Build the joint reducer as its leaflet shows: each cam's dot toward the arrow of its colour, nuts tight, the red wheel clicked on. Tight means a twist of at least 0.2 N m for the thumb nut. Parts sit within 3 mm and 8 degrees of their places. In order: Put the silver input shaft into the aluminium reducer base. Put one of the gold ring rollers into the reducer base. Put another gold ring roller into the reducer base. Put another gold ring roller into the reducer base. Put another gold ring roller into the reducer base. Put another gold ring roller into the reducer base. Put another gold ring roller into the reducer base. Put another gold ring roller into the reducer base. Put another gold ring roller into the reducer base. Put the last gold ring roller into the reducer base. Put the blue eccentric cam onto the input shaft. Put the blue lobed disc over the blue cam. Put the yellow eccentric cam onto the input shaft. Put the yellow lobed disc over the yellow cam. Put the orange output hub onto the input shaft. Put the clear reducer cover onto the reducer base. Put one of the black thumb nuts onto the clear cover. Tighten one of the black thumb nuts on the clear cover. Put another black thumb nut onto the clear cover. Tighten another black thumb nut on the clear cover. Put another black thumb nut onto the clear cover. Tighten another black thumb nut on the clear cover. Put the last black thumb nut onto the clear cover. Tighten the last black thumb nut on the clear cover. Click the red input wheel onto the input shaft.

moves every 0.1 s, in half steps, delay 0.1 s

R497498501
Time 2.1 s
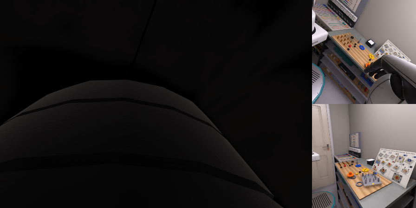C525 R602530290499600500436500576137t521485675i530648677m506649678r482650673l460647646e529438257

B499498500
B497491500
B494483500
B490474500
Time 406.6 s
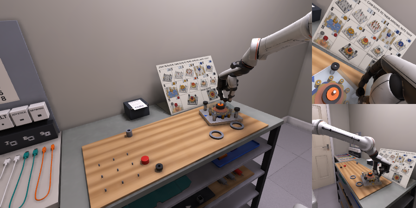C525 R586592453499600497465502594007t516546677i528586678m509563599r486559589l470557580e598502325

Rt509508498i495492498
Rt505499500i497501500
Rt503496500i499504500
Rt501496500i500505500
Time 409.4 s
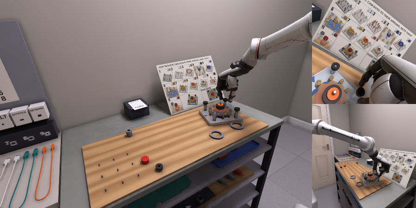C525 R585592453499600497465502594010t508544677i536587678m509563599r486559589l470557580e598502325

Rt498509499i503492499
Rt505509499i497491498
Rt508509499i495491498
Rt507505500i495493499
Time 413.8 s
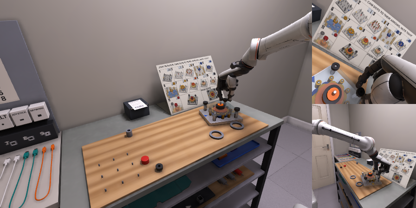C525 R585592453499600497465502594000t506553676i537580678m509563599r486559589l470557580e598502325

Rt509503499i495496497
Rt510503499i494496498
Rt511504498i493495497
Rt512505498i493495497
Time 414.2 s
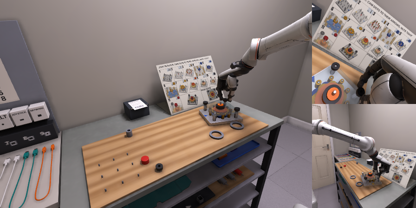C525 R585593453499600497465502594004t511548677i532584678m509563599r486559589l470557580e598502325

Rt512506498i493494497
Rt511507498i494493498
hold
Rt504498500i498502500
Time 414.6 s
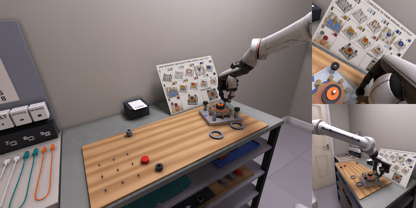C525 R586593453499600497465502594008t520545677i523586678m509563599r486559589l470557580e598502325

Rt502495500i499505500
Rt500496500i501505500
Rt493498500i506503500
Rt486503500i513498500
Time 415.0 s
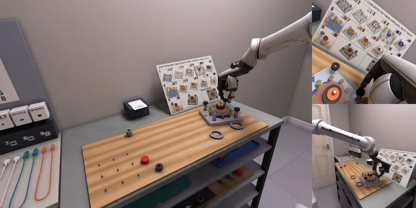C525 R585592453499600497465502594015t520541677i524591678m509563599r486559589l470557580e598502325

Rt483508500i516493500
Rt488509500i512491500
Rt496509499i504491499
Rt504509499i497491498
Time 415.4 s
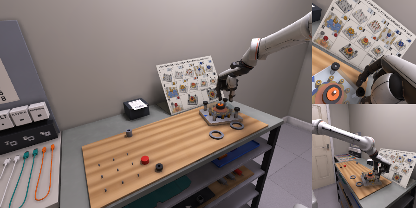C525 R585592453499600497465502594002t504549677i540582678m509563599r486559589l470557580e598502325

Rt507510499i494491498
Rt507505500i495494499
Rt507504500
Rt509503499i496495498
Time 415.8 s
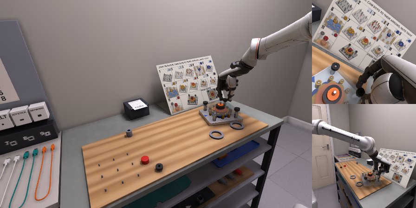C525 R585592453499600497465502594000t507552677i537581679m509563599r486559589l470557580e598502325

Rt510503498i495495497
R501500498t511503498i493496497
Rt511505498i492495497
Rt512506498i492494497
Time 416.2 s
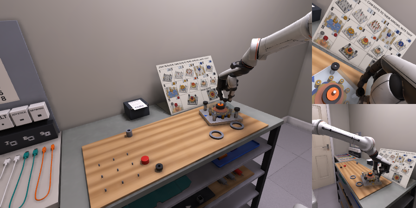C525 R585593453499600497465502594005t513547676i530585678m509563599r486559589l470557580e598502325

Rt511507498i494493498
Rt510508498i496493498
Rt505499500i497501500
Rt503496500i499504500
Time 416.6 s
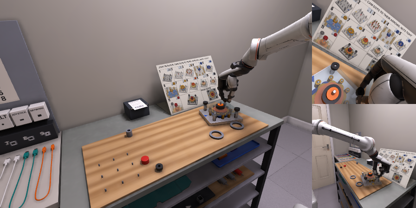C525 R586593453499600497465502594009t521545677i523587678m509563599r486559589l470557580e598502325

Rt501496500i500505500
Rt496497500i504504500
Rt489501500i511500500
Rt483506500i515495500
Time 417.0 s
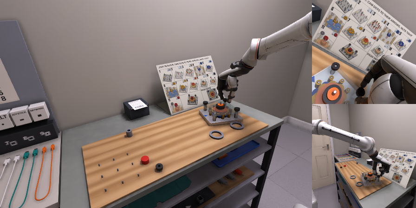C525 R585593453499600497465502594015t517541677i527591678m509563599r486559589l470557580e598502325

Rt485509500i514492500
Rt492509499i507491499
Rt502509499i500491499
Rt507510499i495490498
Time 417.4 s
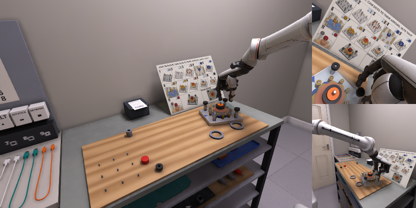C525 R585593453499600497465502594000t504551676i540581678m509563599r486559589l470557580e598502325

Rt509506500
Ri495494498
Rt508504499i495495498
Rt509503499i494495498
